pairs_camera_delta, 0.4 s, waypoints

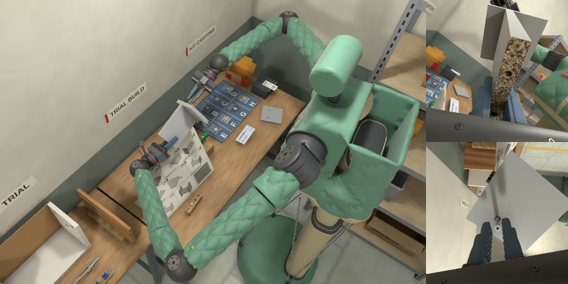R -97 -195 1717, -59 80 -10, 81 59 -4, 16. L -178 -17 1727, 71 -66 26, 56 31 -77, 16. Base. Camera 2596, 4 -59 -81

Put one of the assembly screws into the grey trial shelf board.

R: position x=+5 y=-7 z=+0 rotation rx=-0.1 ry=+0.2 rz=-0.1 grip=+8 | L: position x=+0 y=-1 z=+0 rotation rx=+1.0 ry=+0.4 rz=-0.3 grip=-16 | base forward=+0 left=+0 turn_left=+0.0
